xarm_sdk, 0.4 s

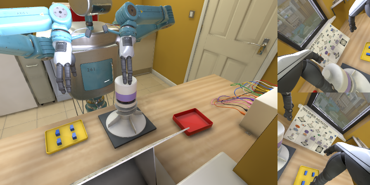R 429 -202 1067, 0 0 -100, 89 -45 0, 96, tips 15 -12 123, 21 106 124, 4 106 125. L 503 -14 1081, 0 0 -100, -89 45 0, 96, tips 15 12 123, 21 -106 124, 4 -106 125. Base. Camera 932 -271 1328, -66 51 -56, 58 81 4
right.set_servo_cartesian([428.8, -201.8, 1067.2, -179.9, 0.1, 63.2])
right.set_gripper_position(850)
right.move_thumb(15.1, -12.1, 123.1)
right.move_index(21.2, 105.7, 124.2)
right.move_middle(4.1, 106.4, 125.3)
left.set_servo_cartesian([503.4, -14.1, 1081.2, 179.9, -0.1, -116.5])
left.set_gripper_position(850)
left.move_thumb(15.1, 12.0, 123.1)
left.move_index(21.2, -105.6, 124.2)
left.move_middle(4.1, -106.2, 125.3)
base.move(0.0, 0.0, 0.0)

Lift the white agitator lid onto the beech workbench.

right.set_servo_cartesian([429.0, -201.8, 1066.9, -179.9, 0.1, 63.2])
right.move_thumb(15.0, -12.0, 123.1)
right.move_index(21.2, 105.6, 124.3)
right.move_middle(4.0, 106.3, 125.3)
left.set_servo_cartesian([502.2, -13.6, 1047.4, 179.9, 0.0, -116.5])
base.move(-0.3, -0.1, 0.0)
